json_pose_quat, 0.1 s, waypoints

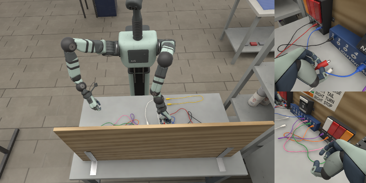R 404 -288 147, -11 41 -91, 97 26 0, 10, tips 14 24 91, 14 55 92, 5 37 62, -8 34 55. L 539 159 95, 52 -33 -79, -11 -94 32, 1, tips 14 -30 89, 15 -49 91, 5 -38 52, -8 -36 47. Base. Camera 1077 -1 1247, -59 -1 -81, 2 100 -3
{"right": {"position": [0.404, -0.288, 0.147], "rotation": [0.172, -0.594, -0.775, -0.131], "gripper": 0.010, "thumb": [0.014, 0.024, 0.091], "index": [0.014, 0.055, 0.092], "middle": [0.005, 0.037, 0.062], "ring": [-0.008, 0.034, 0.055]}, "left": {"position": [0.539, 0.159, 0.095], "rotation": [0.171, 0.946, -0.011, 0.276], "gripper": 0.001, "thumb": [0.014, -0.030, 0.089], "index": [0.015, -0.049, 0.091], "middle": [0.005, -0.038, 0.052], "ring": [-0.008, -0.036, 0.047]}, "base": [0.000, 0.000, 0.000]}

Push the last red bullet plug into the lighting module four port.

{"right": {"position": [0.403, -0.288, 0.147], "gripper": 0.011, "middle": [0.005, 0.037, 0.061], "ring": [-0.008, 0.034, 0.054]}, "left": {"position": [0.591, 0.138, 0.038], "rotation": [0.162, 0.940, 0.070, 0.291], "thumb": [0.017, -0.048, 0.079], "index": [0.019, -0.033, 0.080], "middle": [0.005, -0.038, 0.053], "ring": [-0.008, -0.034, 0.048]}, "base": [0.000, 0.000, -0.001]}
